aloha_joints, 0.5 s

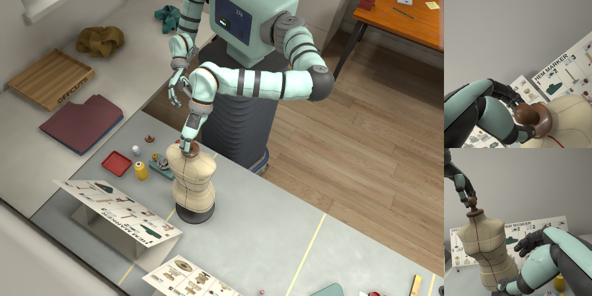R joints 24 -1 -35 124 38 -92 102, 382 105 402, 3 83 -56, 100 -4 0, 50, tips 13 8 105, 17 71 105, 3 70 105. L joints 92 75 -78 105 100 -96 108, 520 295 481, -1 -1 -100, -89 -45 2, 34, tips 12 -16 104, 20 -63 106, 5 -62 105. Torso joints 396. Base. Camera 817 707 1263, -38 -37 -85, -73 68 3
[1.603, 1.310, -1.368, 1.829, 1.737, -1.684, 1.884, 0.42, 0.012, -0.016, 0.104, 0.020, -0.063, 0.106, 0.005, -0.062, 0.105, 0.418, -0.015, -0.604, 2.157, 0.668, -1.601, 1.775, 0.62, 0.013, 0.008, 0.105, 0.017, 0.071, 0.105, 0.003, 0.070, 0.105, 0.396, 0.000, 0.000, 0.000]

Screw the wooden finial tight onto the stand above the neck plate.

[1.931, 0.992, -1.837, 1.508, 2.293, -2.159, 2.967, 0.42, 0.012, -0.016, 0.104, 0.020, -0.063, 0.106, 0.005, -0.062, 0.105, 0.412, -0.012, -0.610, 2.154, 0.660, -1.588, 1.771, 0.62, 0.013, 0.008, 0.105, 0.018, 0.070, 0.105, 0.003, 0.070, 0.105, 0.399, 0.000, 0.000, 0.000]
